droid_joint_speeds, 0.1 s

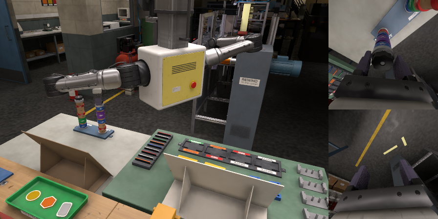R joints 57 117 -64 114 106 -79 103, 250 -600 414, 2 8 -100, 97 -24 0, 76. L joints 75 48 -89 111 77 -84 127, 476 218 258, 0 0 -100, 89 -45 0, 57. Torso joints 466. Base. Camera -846 723 865, 70 -56 -44, -62 -79 2

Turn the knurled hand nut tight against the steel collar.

[0.00, -0.01, 0.00, 0.00, 0.00, 0.00, 0.01, 0.19, -0.09, -0.01, 0.13, -0.02, -0.01, -0.08, 1.07, 0.64, 0.000, 0.000, 0.000, 0.00]
